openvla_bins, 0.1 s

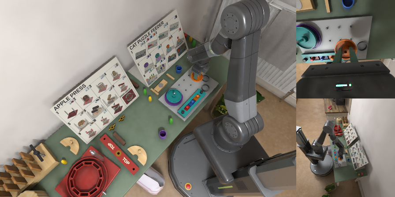R 292 -137 1134, 3 45 89, 67 -67 32, 22. Base. Camera 1068, -3 -45 -89

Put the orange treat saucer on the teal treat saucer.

113 137 121 128 127 126 0 128 128 128
